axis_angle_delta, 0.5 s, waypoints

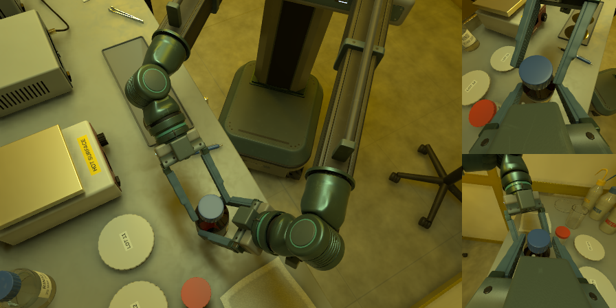R 825 -47 140, 58 65 -48, 74 -67 -1, 57. L 829 -35 86, -16 -69 -71, -97 22 0, 67. Camera 1004 25 743, -43 -9 -90, -28 96 4

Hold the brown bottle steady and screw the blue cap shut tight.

right position: 0.2 -0.1 0.2; rotation: 0.01 -0.02 1.00 50.4
left position: 0.0 0.0 0.1; rotation: 0.79 -0.16 0.59 0.9; gripper: 5.7
